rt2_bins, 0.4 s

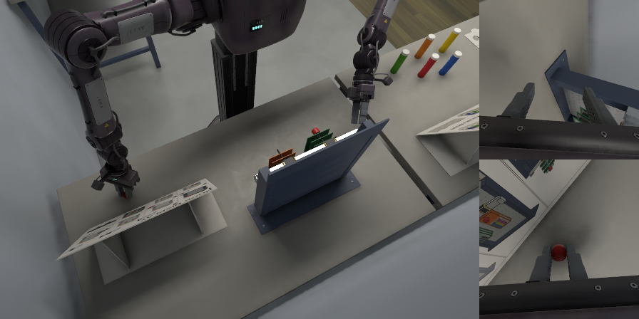R 277 -607 831, 23 -22 -95, -71 -70 -1, 21. L 419 226 915, 71 -44 -55, 48 -28 83, 70. Base. Camera 770 -410 1828, -39 19 -90, 44 90 0

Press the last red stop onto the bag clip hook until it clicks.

0 141 189 142 133 93 126 218 128 128 128 128 128 128 93 128 128 128
